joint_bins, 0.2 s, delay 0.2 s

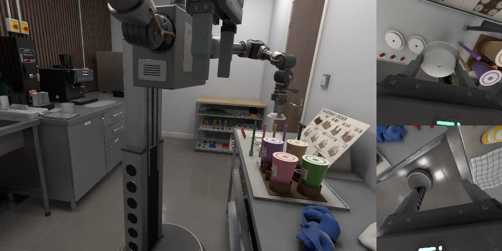R joints -9 125 11 117 -73 30 128, 371 -512 461, 0 0 -100, 0 -100 0, 110. L joints 98 57 -114 101 -73 1 -32, 485 436 234, 0 0 -100, 25 -97 0, 79. Torso joints 903. Base. Camera 462 -822 463, -37 89 -27, 92 39 5

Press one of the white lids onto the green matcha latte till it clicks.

129 129 128 127 127 130 127 255 129 104 129 123 129 134 147 161 125 128 128 128
